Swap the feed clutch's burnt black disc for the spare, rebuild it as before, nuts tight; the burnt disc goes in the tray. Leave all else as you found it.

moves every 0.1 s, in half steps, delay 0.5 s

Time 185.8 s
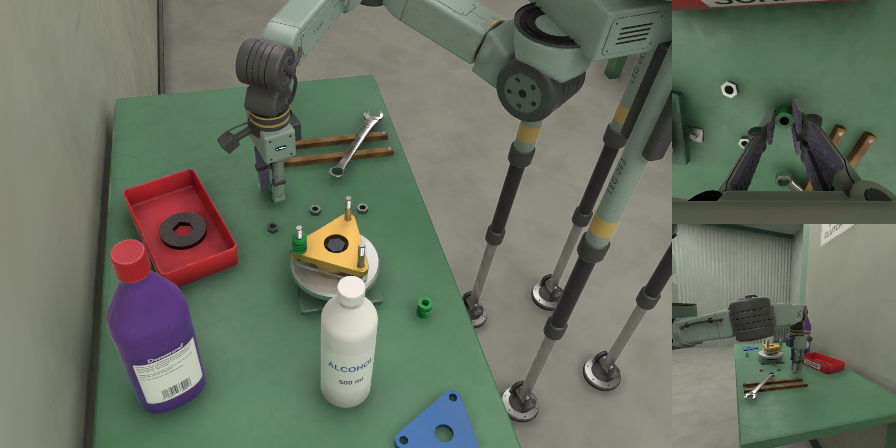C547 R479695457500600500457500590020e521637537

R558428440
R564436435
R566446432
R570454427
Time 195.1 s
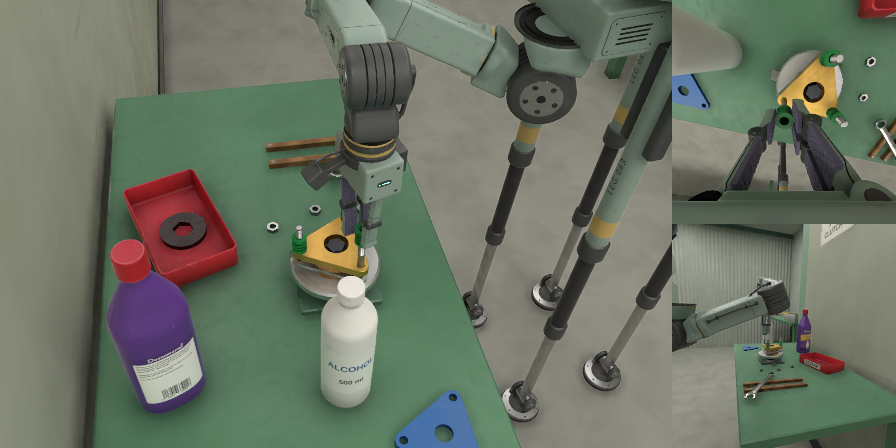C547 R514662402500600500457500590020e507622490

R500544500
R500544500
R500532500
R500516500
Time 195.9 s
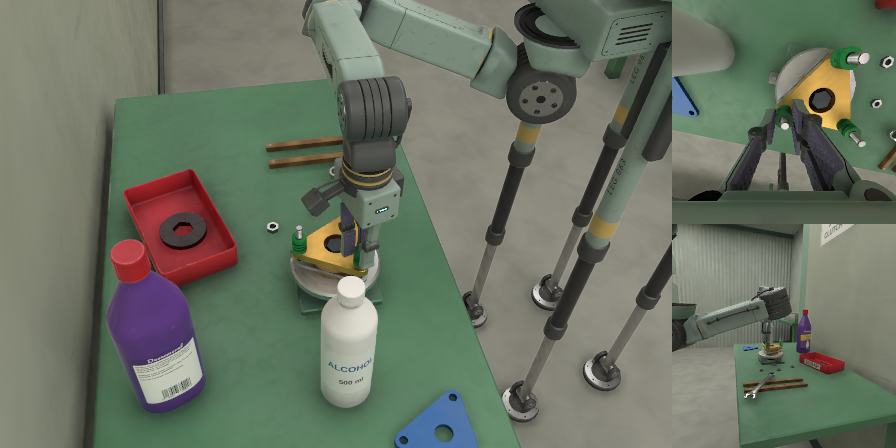C547 R514674402500600500457500590020e505627490

R500502500500500500540
R500500500500500500540
R500498500500500500540
R500496500500500500540
R500480500500500500540
R500464500500500500540e503488495
R500452500500500500540e505484493
R504450498500500500540
R526452484500498500540
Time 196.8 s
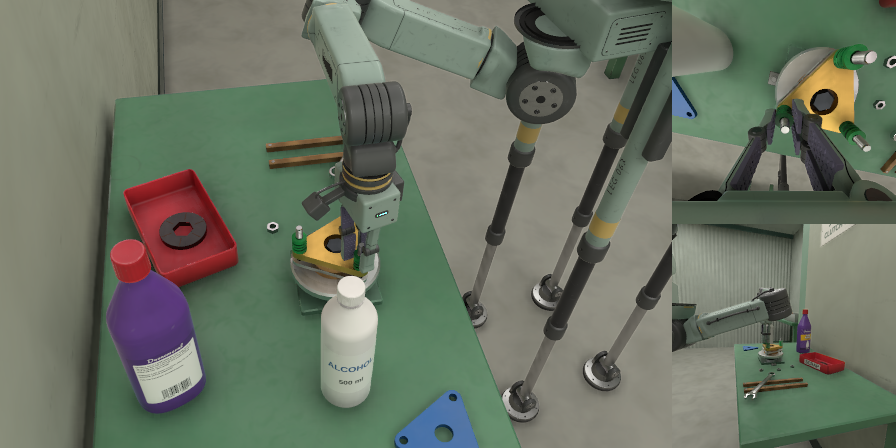C547 R514675402500600500457500590020e505628491

R553460466500494500540
R572478445502492501540
R577496429500492500540
R574512417500490500540
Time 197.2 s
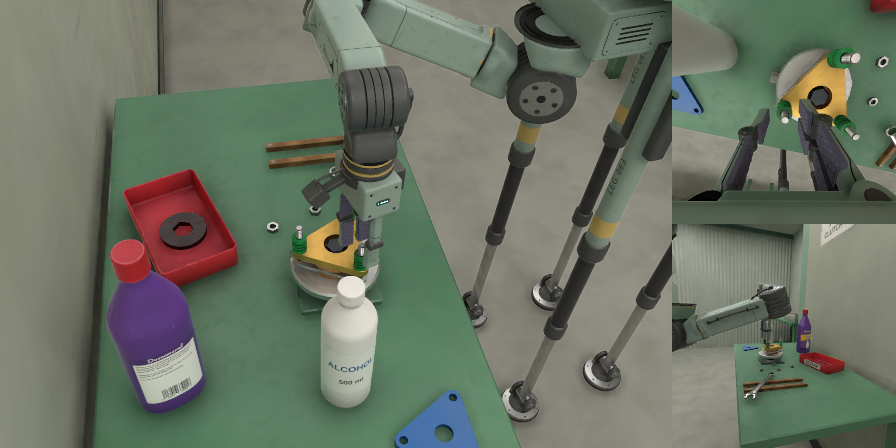C547 R514669402500600500457500590041e506625490

R567522410500490500500
R557530403498490499500e514512398
R547538404498490499500e516522399
R534548404498490499500
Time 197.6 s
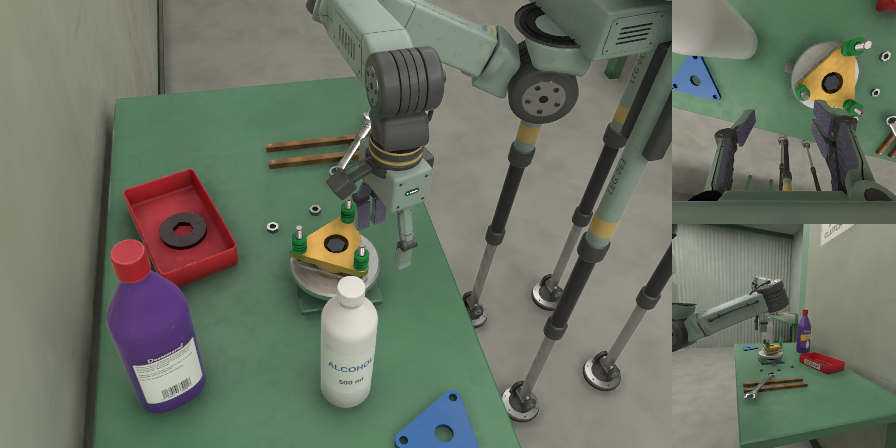C547 R523661395500600500454500589077e507620482

R524556405497490501500
R513570407497488501500
R506578414499488502500
R498588428500490500500
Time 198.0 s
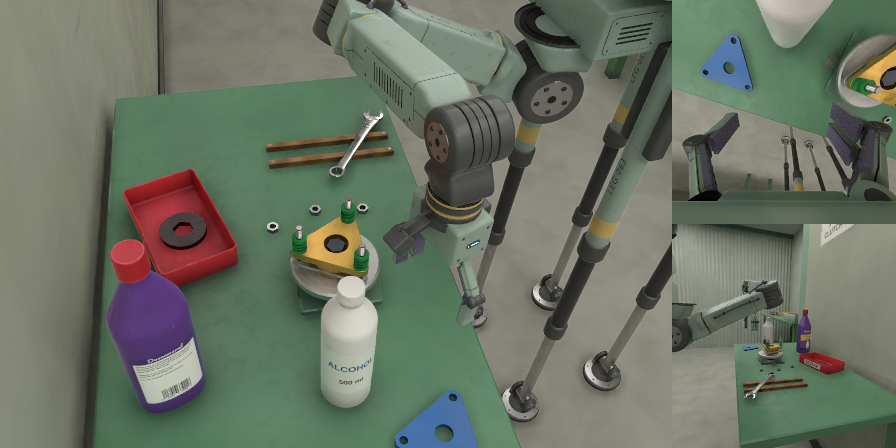C547 R537664377500600501448499585112e510619461

R496590446497490501500
R493578468497492501500
R494560484497494501500
R496532495
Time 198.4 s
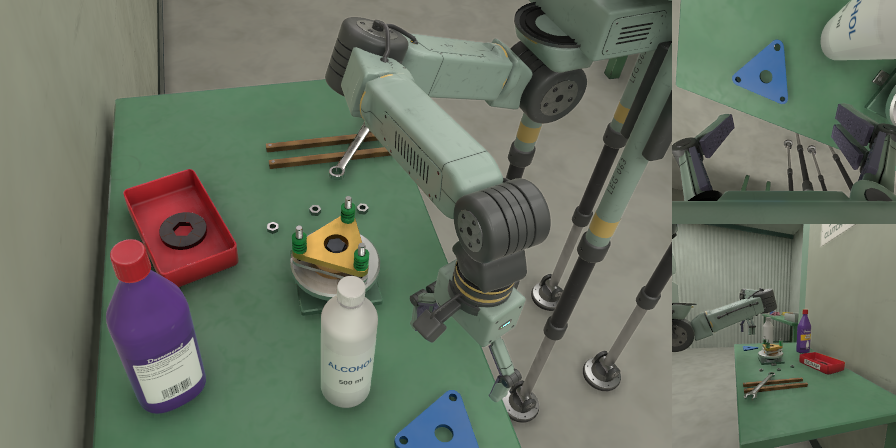C547 R543676357500600501442500581117e515625442

R497512501
R499502502
hold
hold
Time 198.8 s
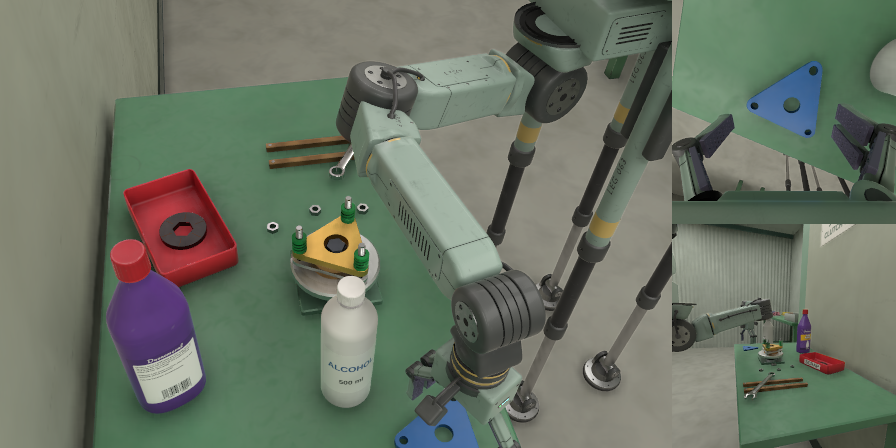C547 R543693345500600501436499577117e518635431

hold
hold
hold
hold
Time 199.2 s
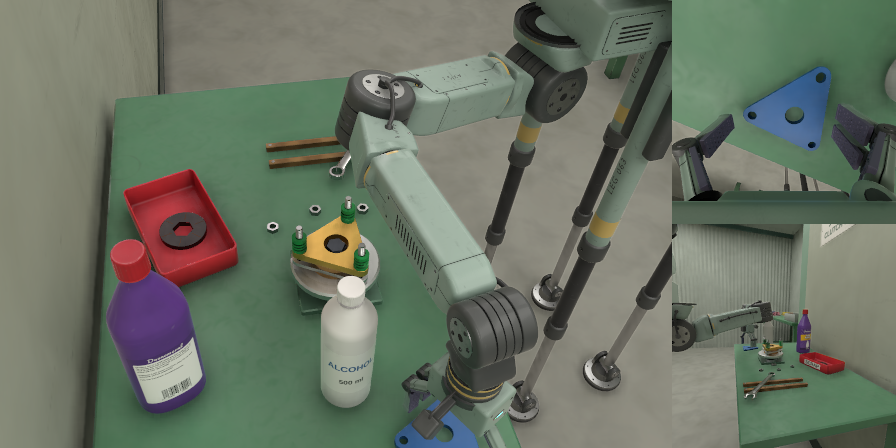C547 R543697345500600500435500576117e517637431

R500512500
R500520500
R500520500
R500512500
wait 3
R500500500500500500478
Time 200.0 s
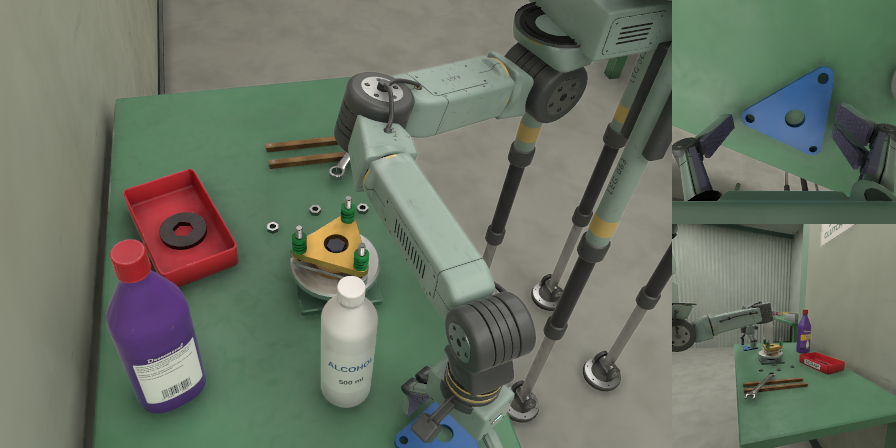C547 R543700345500600500435500576117e517638431

hold
hold
hold
hold
hold
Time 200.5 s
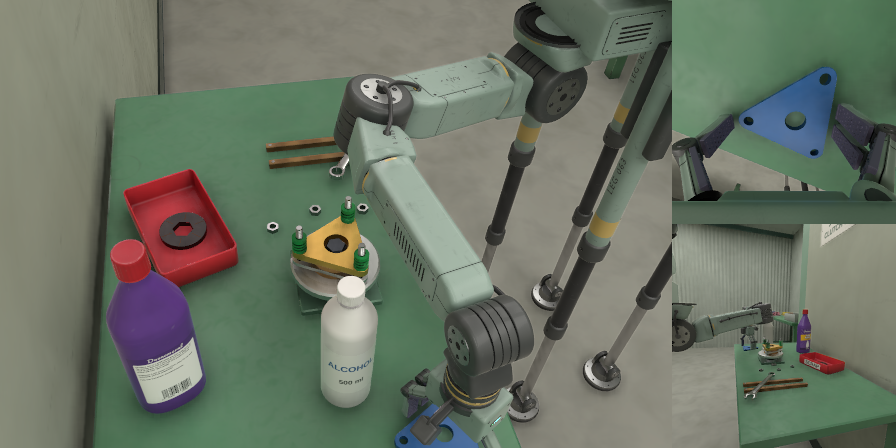C547 R543701345500600500435500576117e517638431

hold
hold
R500498500
R500494500
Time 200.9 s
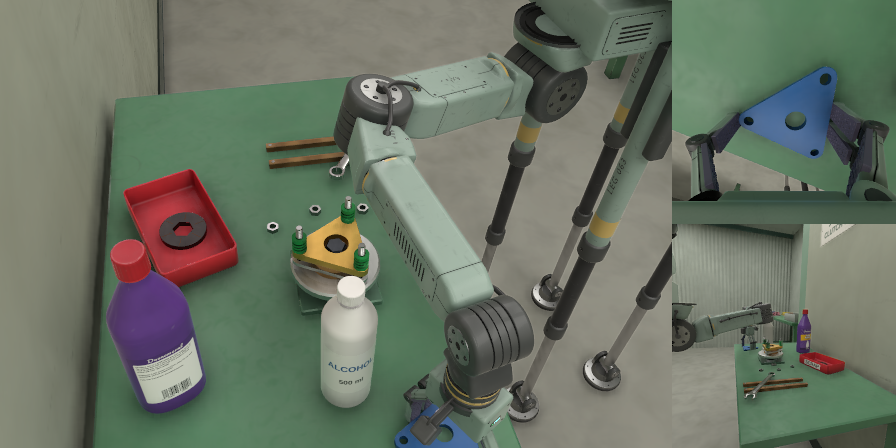C547 R543701345500600500435500576105e517638431

R502478504
R505454513
R513436531
R521428554
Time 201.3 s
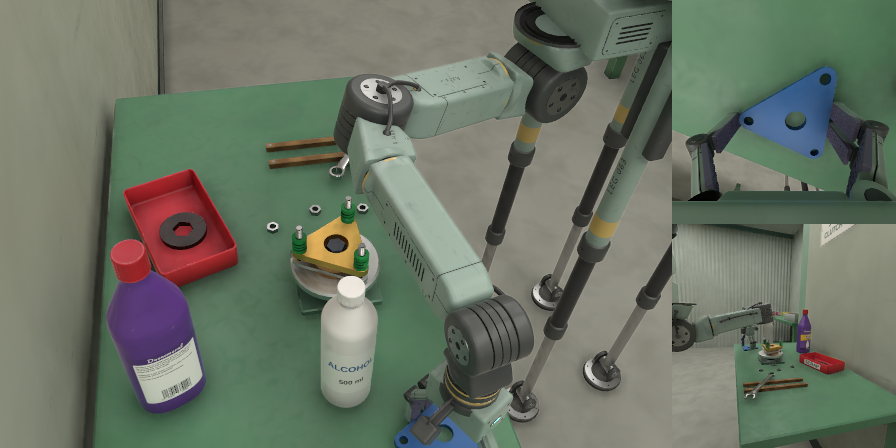C547 R543701345500600500435500576105e517638431

R523428572
R523434584
R517442592e478472567
R509446593e479476573
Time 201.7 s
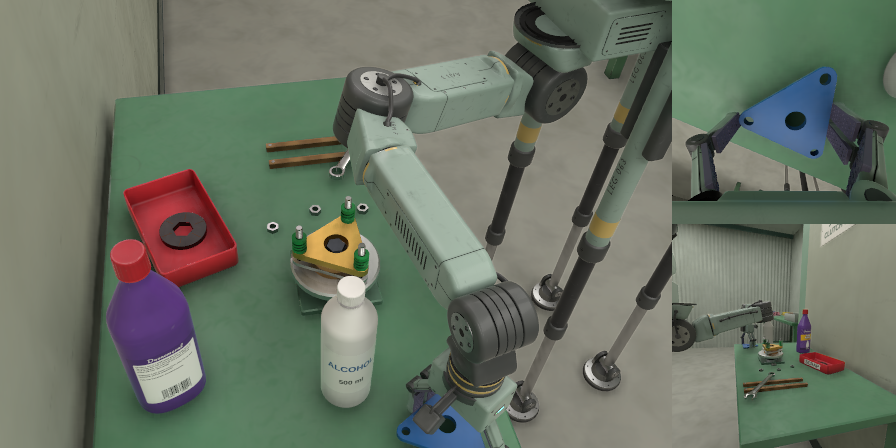C547 R543695347500600500435500576105e517636432

R499450594
R488452596
R474458594
R460460594
